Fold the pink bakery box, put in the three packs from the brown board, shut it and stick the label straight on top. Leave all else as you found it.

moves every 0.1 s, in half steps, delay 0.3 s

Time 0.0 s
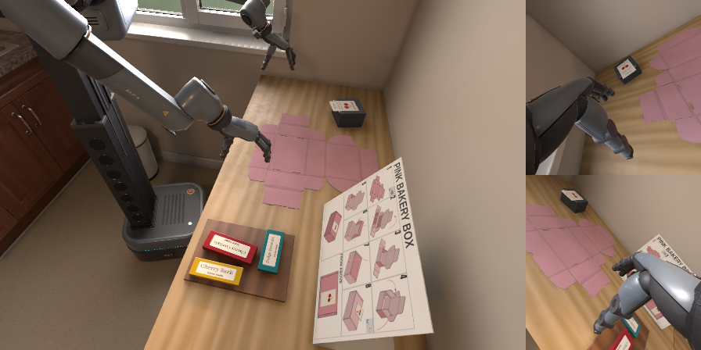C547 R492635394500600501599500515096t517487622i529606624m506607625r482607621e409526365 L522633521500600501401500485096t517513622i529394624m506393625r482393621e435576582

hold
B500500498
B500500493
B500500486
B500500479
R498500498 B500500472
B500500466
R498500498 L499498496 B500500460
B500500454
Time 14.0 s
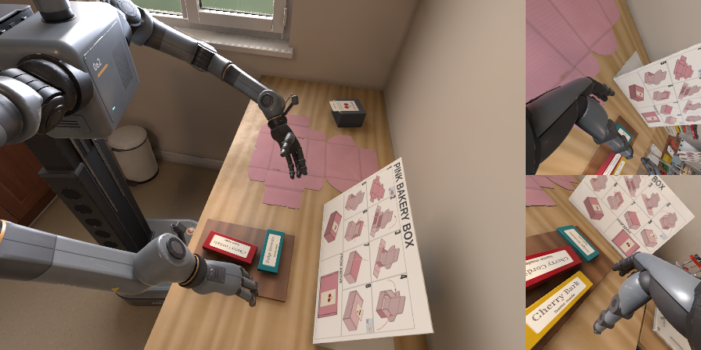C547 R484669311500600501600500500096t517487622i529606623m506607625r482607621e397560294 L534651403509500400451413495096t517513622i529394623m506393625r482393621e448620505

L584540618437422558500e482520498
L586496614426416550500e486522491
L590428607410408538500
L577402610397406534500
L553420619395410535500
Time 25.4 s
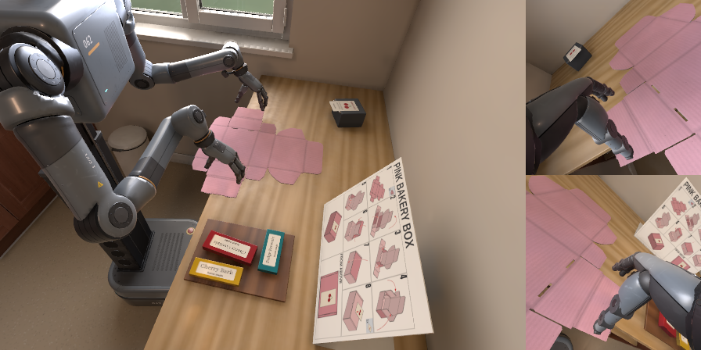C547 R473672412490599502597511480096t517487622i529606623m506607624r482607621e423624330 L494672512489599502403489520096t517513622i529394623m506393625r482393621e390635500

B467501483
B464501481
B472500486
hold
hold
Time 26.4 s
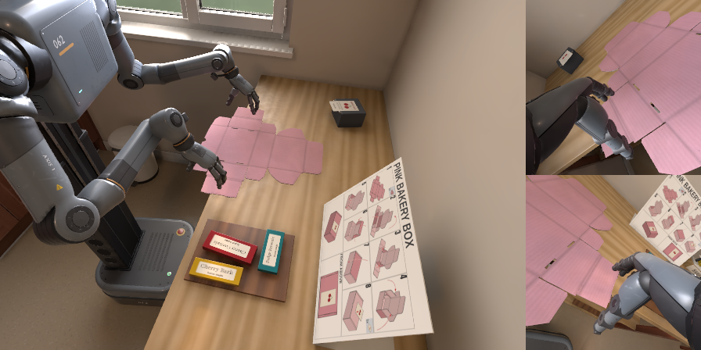C547 R459672407489599503596511475096t517487622i529606623m506607624r482607621e404624328 L485673506489599502404489525096t517513622i529394623m506393625r482393621e380635499

hold
hold
hold
Lt513508497
Lt512516493
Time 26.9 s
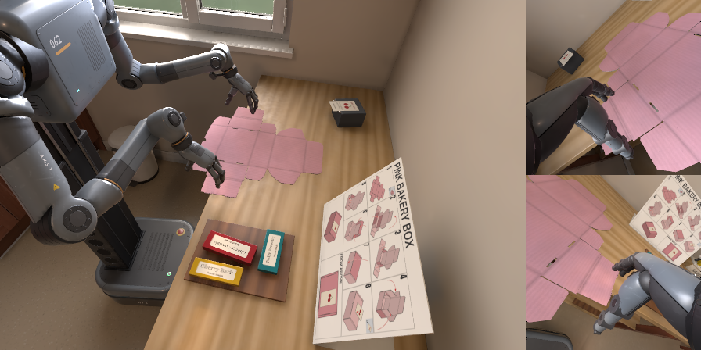C547 R458672407490599503596511475096t517487622i529606623m506607624r482607621e404624328 L484672506489599502404489525096t517513622i529394623m506393625r482393621e380635499

Lt513514493
Lt513508494
Lt514503496
Lt514501497
Lt514500497
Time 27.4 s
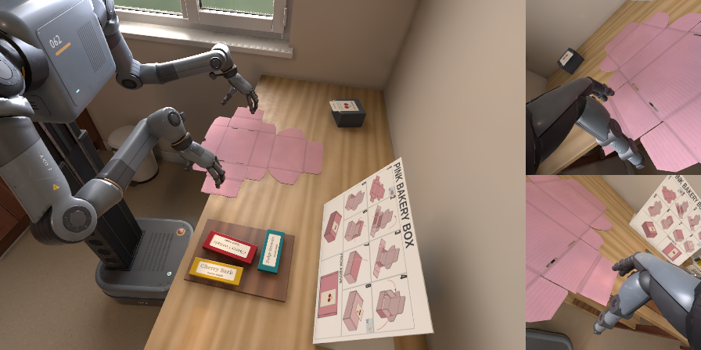C547 R458672407490599503596511475096t517487622i529606623m506607624r482607621e404624328 L484672506490599502404489525096t534528615i529394623m506393625r482393621e380635499

Lt514500496
Lt513500495
Lt513500494
Lt513499494
Lt513498494
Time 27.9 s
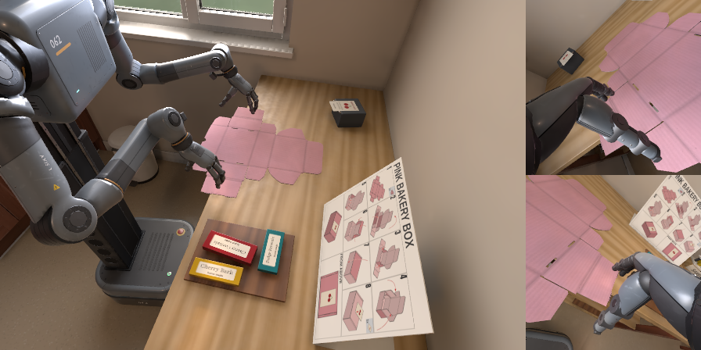C547 R458672407490599503596511475096t517487622i529606623m506607624r482607621e404624328 L484672506490599502404489525096t557528609i529394623m506393625r482393621e380635499

R500500500502502500500 L498500500t513498494
R511498498507506504500 L489500496500500498500t512498493
R521494496513512505500 L480502490499502496500t512499492
R528492494519520508500 L469506483497502493500t511500491
R532492492524524511500 L459506479497502493500t511499491
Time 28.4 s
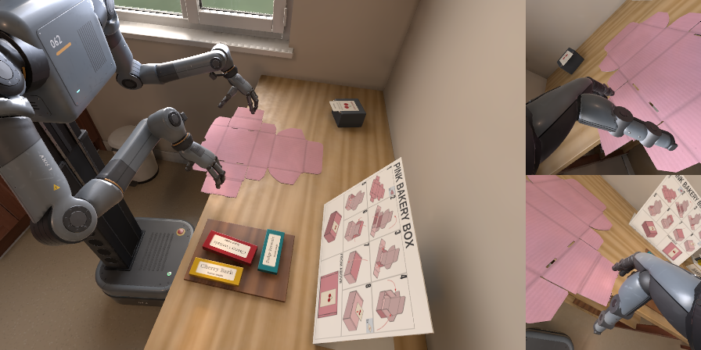C547 R459671407489599505596512473096t517487622i529606623m506607624r482607621e403624328 L483672506490599502404490525096t578523601i529394623m506393625r482393621e378635499

R534494493526524512500 L452508478498504491500t510501489
R534494493525524509500 L450508475496504491500t509502488
R534494493525524509500 L450508477496504491500t509500488
R534496493525524509500 L450508477498504491500t509498489
R534496493525524509500e498502502 L450508477498504491500t509496490e433478490
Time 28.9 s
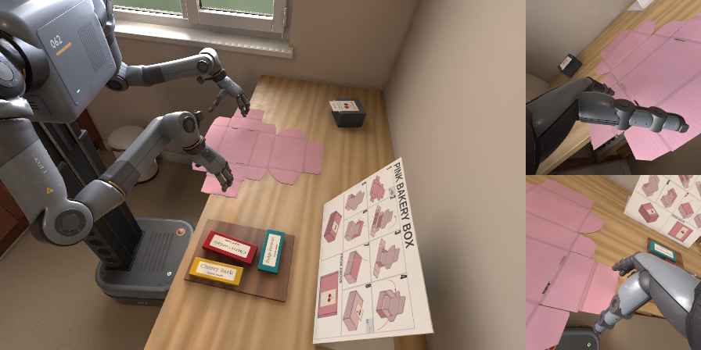C547 R467669406483594529586528459096t517487622i529606623m506607624r482607621e401625328 L472674500498600500404498528096t596519587i529394623m506393625r482393621e364634494

R534498493525524509500 L450508475498504491500t508496489e432470502
R534498493525524509500 L450508475496504491500t507497488e435470497
R532498494524524511500 L450508475496504491500t507498487e440472485
R532496494524524511500 L452508476496504491500t507496488
R534498495525524509500 L452508478498502491500t506495488
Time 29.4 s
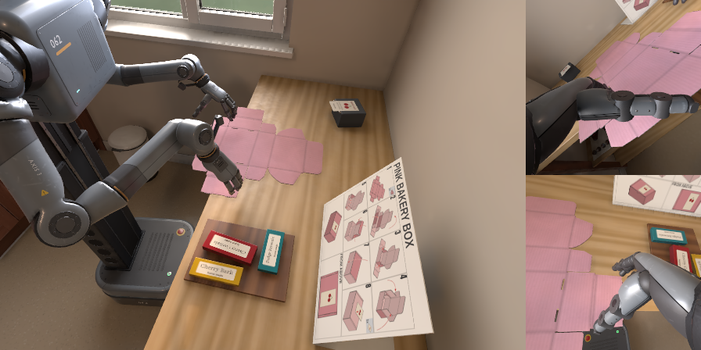C547 R477668405484582555572547450096t517487622i529606623m506607624r482607621e400626329 L458676493507600497405507532096t610512570i529394623m506393625r482393621e346628491

R534498495525524509500 L450508477498502491500t505497487e442458496
R532498494525524509500 L450510475496504491500t504497486e444450515
R532498494524524511500 L454514478496504491500t504495488e453452511
R531498496524524511500 L457520481498504491500t504494488e463462500
R532498494525524509500 L472530486t503494488
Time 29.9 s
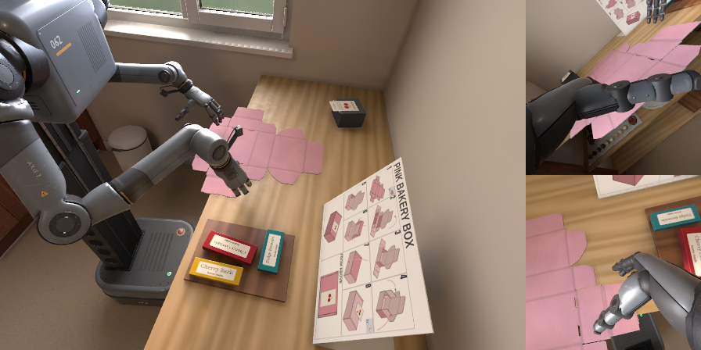C547 R486667404491565575554566449096t517487622i529606623m506607624r482607621e399628333 L445678487515599494407516534094t620504550i529394623m506393625r482393621e330618489

R532500494525526509500 L489538494
R533500497524526511500 L498534498
R533498499524524511500 L500526500t500500498
R531498496525524509500 L502518502
R529498496525524509500 L500516500
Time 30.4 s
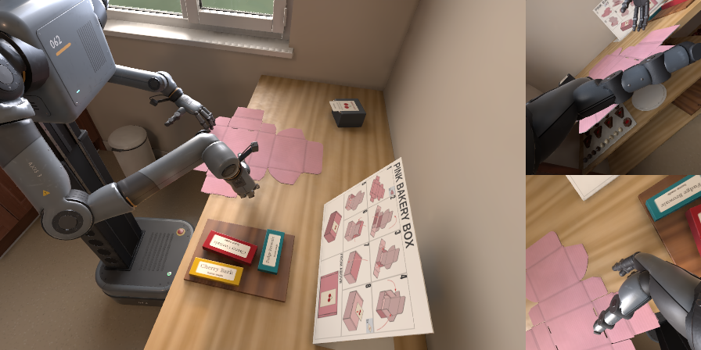C547 R496666404505545589535583456096t517487622i529606623m506607624r482607621e399631338 L439686484519598493409520536087t624497534i529394623m506393625r482393621e326613489

R531498496524524511500 L498516500
R531498496524524511500 L500516500
R531498498525524509500 L502516500m500501500
R531500498525524509500 L500516500m500502500
R531498500524524511500 L498514500
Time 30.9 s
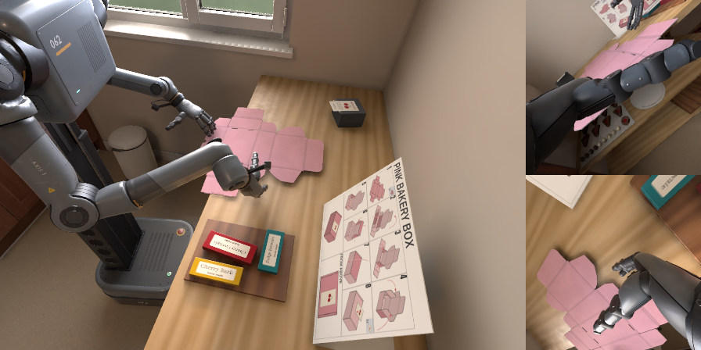C547 R505665403522524594518594471096t517487622i529606623m506607624r482607621e401632344 L439690484519598493409520535087t624496534i529394623m506392625r482393621e327615490

R531498498524526511500 L500512500
R531500498524526511500 L500508500
R528506502524522511500e509498508
R523524505515514505500e515494497
R518542510506508501500e518492500 Lm500500501
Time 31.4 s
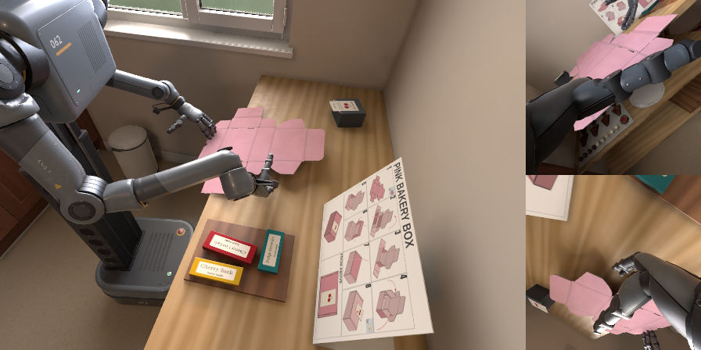C547 R514664402542505590503600492096t517487622i529606623m506607624r482607621e402633350 L439694484519598493409520536086t624496534i529394623m506393624r482393621e328616491

R519532524e522492511
R520510539e529490510 Lm500499501
R525502548e535486507
R526500552e539482508 Lm500498499
R523500548e537482508
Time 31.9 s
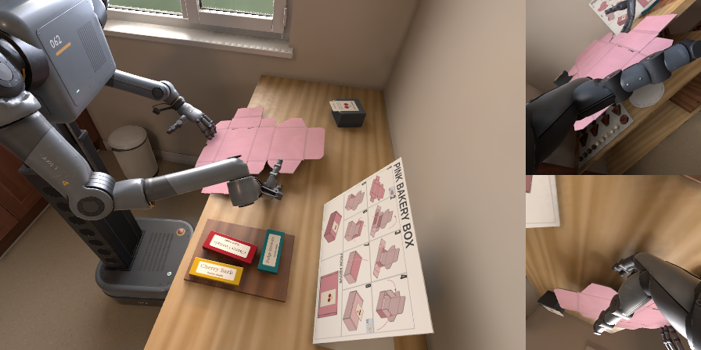C547 R521670408549500587501600500096t517487622i529606623m506607624r482607621e408631351 L439694484519598493409520536086t624496534i529394623m506393625r482393621e328615491

R518500539e530486512 Lm500499498
R512500523 Lm500500498
Lm500501499
Lm500502500
Lm500503502
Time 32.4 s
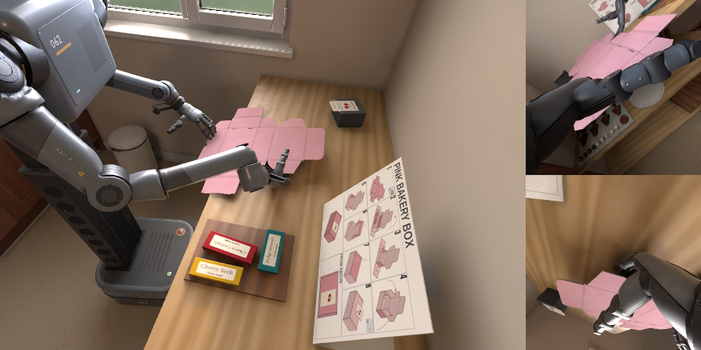C547 R526670419549500587501600500096t517487622i529606623m506607624r482607621e416627354 L439694484519598493409520536087t624496534i529394623m506392623r482393621e328615491

Lm500505503
Lm500505503
Lm500504503
Lm500501502
L500496500498500498500m500497500
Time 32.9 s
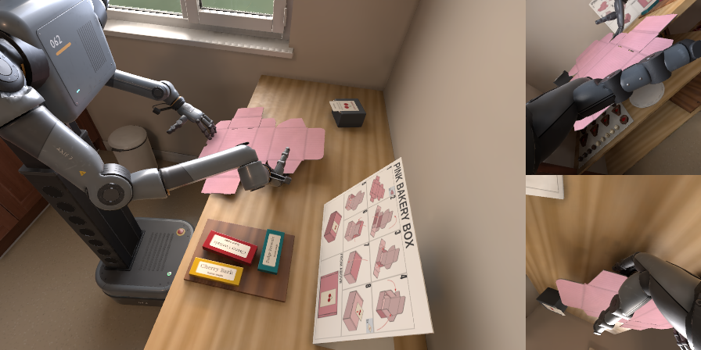C547 R526670419549500587500600500096t517487622i529606623m506607624r482607621e416627354 L439694484519598493409520536085t624496534i529394623m506396626r482393621e328615491

L502476500498502498500m500494497
L508458500497506495500
L533458497494512489500m500495496e513496544
L561468490491516484500m500500499
L585484483490520480500m500502500
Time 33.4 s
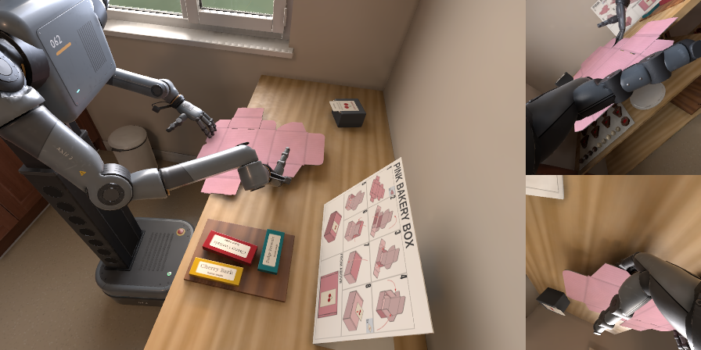C547 R526670419549500587500600500096t517487622i529606623m506607624r482607621e416627354 L440689484521597491410523537087t624496534i529394623m506392625r482393621e327613494

L598496480486520479500m500503501
L603502479486520479500e605520583
L594506481488520479500m500501501e605518563
L566522489493512484500e577518531
L534538493496506491500
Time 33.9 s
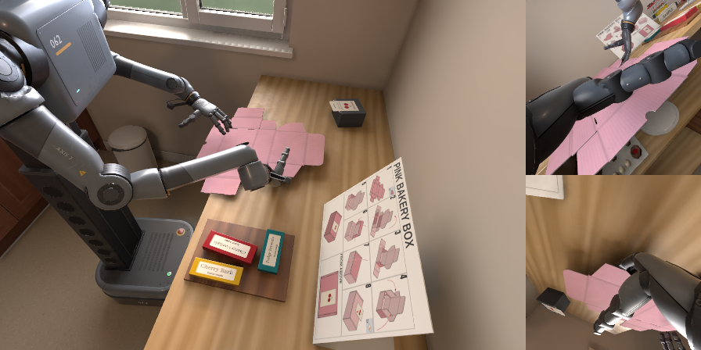C547 R526670419549500587500600500096t517487622i529606623m506607624r482607621e416627354 L463685478535591476424542549086t624496534i529394623m506393624r482393621e347618513

L511544494
Rm500501500 L503538496
L500524500
hold
Li500502501m500504501
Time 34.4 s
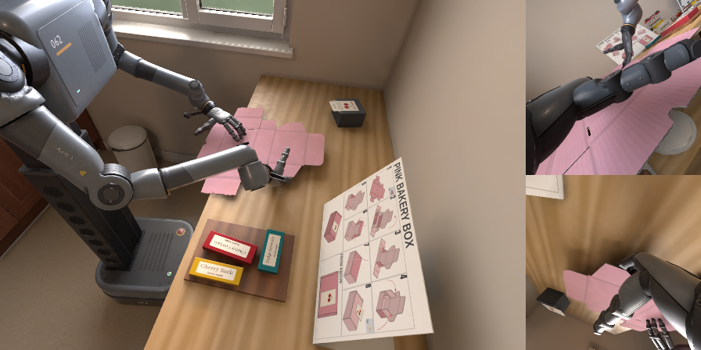C547 R526670419549500587500600500096t517487622i529607623m506607624r482607621e416627354 L473693476541586471431551551087t624496534i529393623m506392624r482393621e359624514

Li500504502m500506502
R500500500500498500500 L498510500i499505502m500508502
R494498501497492493500i500499500 L498518500i499506502m500509502
R489492502493484486500 L498526502m500509502
R487480505490476481500
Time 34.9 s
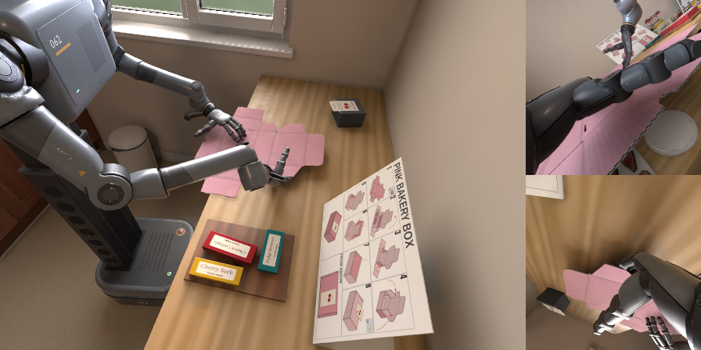C547 R526670419548500588501600500096t517487622i529607623m506607624r482607621e416627354 L473694476542586470431552551087t624496534i529394623m506392624r482393621e359624513

R488470508488472479500 Lm500511502
R488466508488472479500i500499501 Li499508502
R488464510488472479500r500498501 L498522502i499507502
R486464509488472479500r500497501 Li499505502
R483466511488470477500
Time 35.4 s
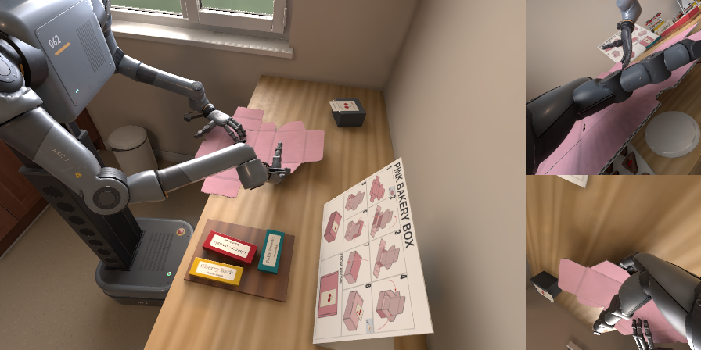C547 R521664420529502596519598492096t517487622i529607623m506607624r482609620e416626349 L473694476544585469432553550087t624496534i529393623m506392624r482393621e359626511

R480472508490470478500r500496501 Lm500510503
R476474509490472480500m500499501 Li499507502
R474476509488472479500m500498501r500496501
R471478510490470478500 Li499506502
R471478510490470478500 Lm500511502
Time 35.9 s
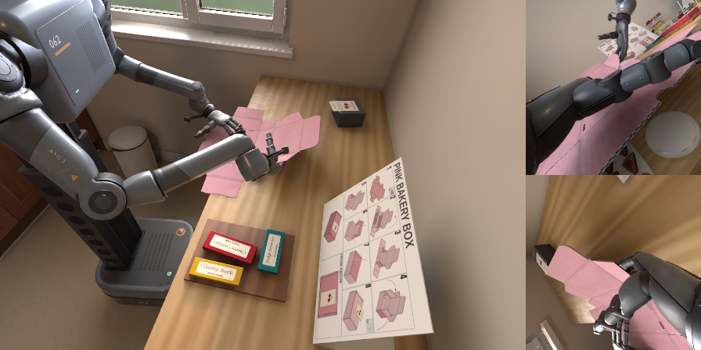C547 R514656423504509599541590490096t517487622i529606623m506608624r482608621e417624344 L473694476544584469432554550087t624496534i529393623m506392624r482393621e359626511

R471478510490470480500i500499500m500498500 Li499505502
R471478510490470480500r500497501 Lm500512502
R469480510490470480500m500498500
R469486510490472478500 Li499506502
R467492510490472478500i500499500 Lm500512502
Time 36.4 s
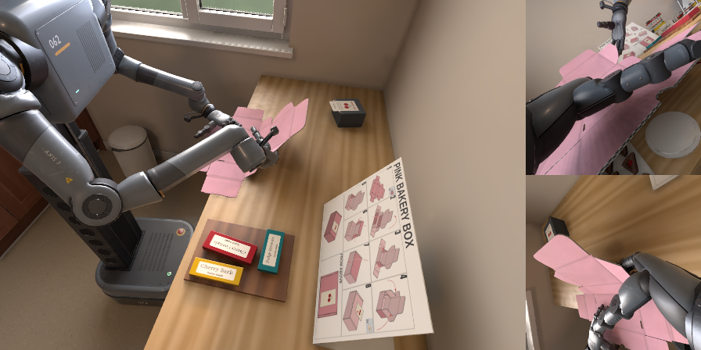C547 R505650425480522596562578495096t517487622i529606623m506607624r482607621e417622339 L473694476544584469432554550087t624496534i529393623m506392624r482393621e359626511

R463494509492470478500i500498501
R463494509492470478500i500496501e500490480 Lm500512502
R463496509490470478500i499495501r500499500
R463496509490470480500i500495501
R465498509492472480500i499493502r500501500
